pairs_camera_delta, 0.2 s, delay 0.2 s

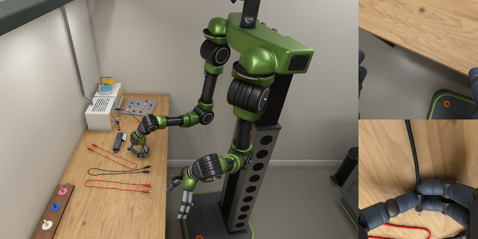R -232 208 1362, -4 88 48, 99 10 -11, 1, tips 0 -8 125, 12 9 129, -12 10 130. L -17 328 936, -45 87 22, -37 -41 84, 126, tips 0 75 145, 12 -74 147, -12 -74 147. Base. Camera 961, 3 -82 -58

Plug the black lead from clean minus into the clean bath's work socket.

R: position x=+0 y=-14 z=-10 rotation rx=-0.1 ry=+0.0 rz=-0.1 grip=-1 thumb thumb_x=+0 thumb_y=+19 thumb_z=-15 index index_x=+0 index_y=-18 index_z=-11 middle middle_x=+0 middle_y=-20 middle_z=-14 | L: position x=-1 y=+0 z=+0 | base forward=+0 left=+0 turn_left=+0.0
